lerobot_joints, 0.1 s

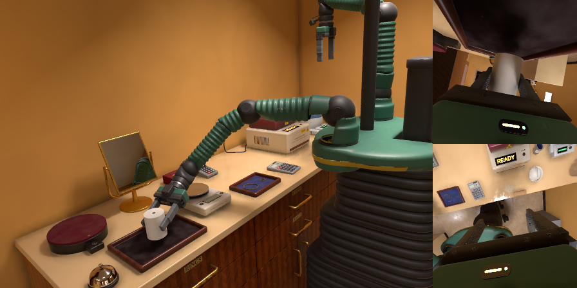R joints 14 -9 -3 86 0 102 -17, 333 -281 1404, 0 0 -100, 0 -100 0, 110. L joints 20 84 -32 60 -57 43 -51, 430 753 963, -25 89 -38, -96 -27 0, 63. Torso joints 753. Base. Camera -391 1274 1492, 67 -69 -28, -73 -68 -9
{"right_j1.pos": 13.6, "right_j2.pos": -8.5, "right_j3.pos": -3.4, "right_j4.pos": 86.1, "right_j5.pos": -0.5, "right_j6.pos": 102.4, "right_j7.pos": -17.1, "right_grip.pos": 100, "left_j1.pos": 20.3, "left_j2.pos": 83.6, "left_j3.pos": -32.0, "left_j4.pos": 60.3, "left_j5.pos": -56.7, "left_j6.pos": 43.4, "left_j7.pos": -51.1, "left_grip.pos": 57, "t1.pos": 752.9, "forward.pos": 0.0, "left.pos": 0.0, "turn_left.pos": 0.0}

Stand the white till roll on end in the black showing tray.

{"right_j1.pos": 13.6, "right_j2.pos": -8.5, "right_j3.pos": -3.6, "right_j4.pos": 86.1, "right_j5.pos": -0.5, "right_j6.pos": 102.4, "right_j7.pos": -17.3, "right_grip.pos": 100, "left_j1.pos": 21.2, "left_j2.pos": 86.7, "left_j3.pos": -32.5, "left_j4.pos": 57.5, "left_j5.pos": -57.1, "left_j6.pos": 43.0, "left_j7.pos": -49.9, "left_grip.pos": 48, "t1.pos": 753.1, "forward.pos": 0.0, "left.pos": 0.0, "turn_left.pos": 0.0}
